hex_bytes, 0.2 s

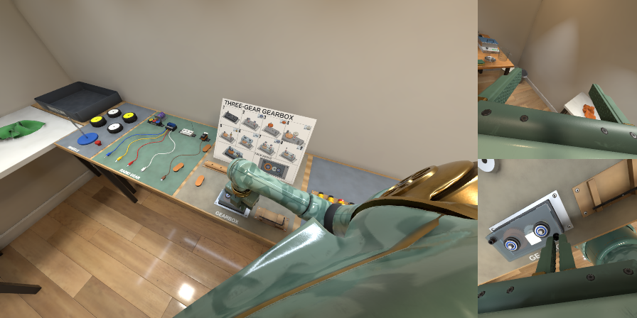R 10 579 272, -1 100 -1, 79 0 -61, 7. L -637 30 -252, -97 7 -22, -23 -29 93, 110. Base. Head -31 48. Camera 640, 0 75 66, 100 0 0

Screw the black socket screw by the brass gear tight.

8018008008037F47B9D7D800800800800800800000800800800800800
